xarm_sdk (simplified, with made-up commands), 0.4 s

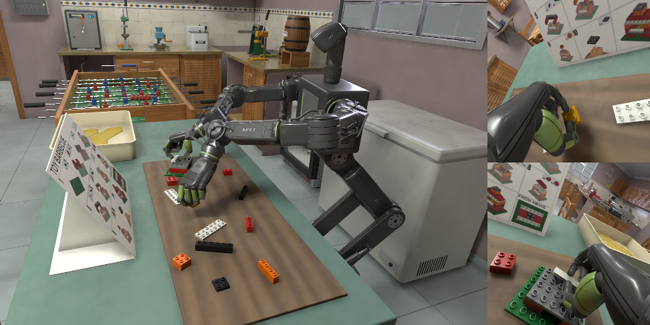R 621 30 45, 29 14 -95, 95 -17 27, 2, tips 18 34 106, 18 58 108, 6 44 64, -10 42 57, -21 41 52. L 570 356 50, 0 -1 -100, -71 -71 1, 8, tips 17 -31 107, 18 -62 107, 6 -45 63, -10 -43 56, -22 -42 51. Base. Camera 606 1222 581, -19 -89 -42, -98 19 4
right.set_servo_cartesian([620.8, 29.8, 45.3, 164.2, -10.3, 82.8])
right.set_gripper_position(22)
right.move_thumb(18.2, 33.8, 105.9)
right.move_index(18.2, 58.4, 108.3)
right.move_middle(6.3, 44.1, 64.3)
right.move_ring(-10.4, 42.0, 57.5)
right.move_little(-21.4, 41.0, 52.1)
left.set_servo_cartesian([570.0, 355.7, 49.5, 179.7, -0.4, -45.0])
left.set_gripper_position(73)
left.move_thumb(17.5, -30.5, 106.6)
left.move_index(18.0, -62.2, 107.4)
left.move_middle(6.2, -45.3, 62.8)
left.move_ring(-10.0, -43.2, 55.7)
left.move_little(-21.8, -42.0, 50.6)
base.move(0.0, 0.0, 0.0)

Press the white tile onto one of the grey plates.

right.set_servo_cartesian([622.1, 29.1, 36.8, 164.1, -9.7, 82.8])
right.set_gripper_position(0)
right.move_thumb(16.9, 35.2, 105.5)
right.move_index(19.2, 53.1, 105.2)
right.move_middle(6.3, 44.1, 64.4)
right.move_ring(-10.5, 42.0, 57.4)
right.move_little(-21.0, 41.0, 52.1)
left.set_servo_cartesian([570.9, 355.9, 48.7, 179.6, -0.4, -45.0])
left.set_gripper_position(0)
left.move_thumb(18.2, -34.5, 103.9)
left.move_index(19.0, -57.1, 104.6)
left.move_middle(6.3, -45.4, 62.7)
left.move_ring(-10.1, -43.5, 55.6)
left.move_little(-21.4, -42.0, 50.6)
base.move(0.0, 0.1, 0.0)
